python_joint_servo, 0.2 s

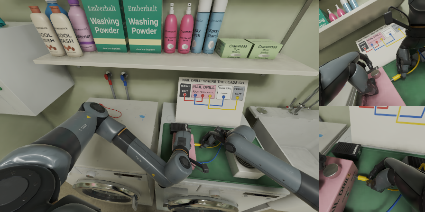R joints 37 55 -57 106 63 -51 62, 538 -92 27, -36 46 -81, 93 10 -35, 0, tips 22 41 123, 24 57 123, 6 44 75, -13 41 67. L joints 63 41 -105 120 -11 -94 130, 493 1 98, 51 -10 -86, -85 -18 -49, 15, tips 17 -25 106, 26 -68 109, 6 -44 75, -13 -40 67. Torso joints 715. Base. Camera 129 28 628, 71 23 -66, 31 -95 0
right.servo_j([0.641, 0.955, -0.995, 1.851, 1.095, -0.891, 1.075])
right.gripper.move(0.000)
right.move_thumb(0.022, 0.041, 0.123)
right.move_index(0.024, 0.057, 0.123)
right.move_middle(0.006, 0.044, 0.075)
right.move_ring(-0.013, 0.041, 0.067)
left.servo_j([1.098, 0.714, -1.826, 2.101, -0.198, -1.632, 2.264])
left.gripper.move(0.015)
left.move_thumb(0.017, -0.025, 0.106)
left.move_index(0.026, -0.068, 0.109)
left.move_middle(0.006, -0.044, 0.075)
left.move_ring(-0.013, -0.040, 0.067)
torso.move(0.715)
base.move(0.000, 0.000, 0.000)

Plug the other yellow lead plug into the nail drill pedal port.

right.servo_j([0.643, 0.955, -0.993, 1.848, 1.102, -0.891, 1.069])
right.move_thumb(0.027, 0.059, 0.115)
right.move_index(0.023, 0.043, 0.117)
right.move_middle(0.006, 0.044, 0.074)
right.move_ring(-0.013, 0.040, 0.066)
left.servo_j([1.086, 0.686, -1.843, 2.067, -0.219, -1.643, 2.281])
left.gripper.move(0.024)
left.move_thumb(0.020, -0.015, 0.107)
left.move_ring(-0.013, -0.040, 0.066)
